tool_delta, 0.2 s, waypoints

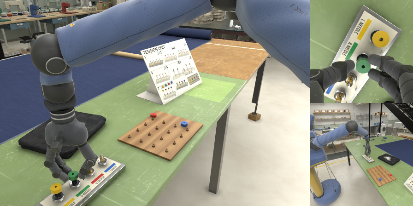R -234 493 569, 1 100 0, -100 1 8, 24, tips 0 -24 176, 15 21 177, -15 24 177. Base. Camera 1422, 0 43 90, 100 0 0

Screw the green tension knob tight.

R500500491500500499501t500499500i500501500 B500500500
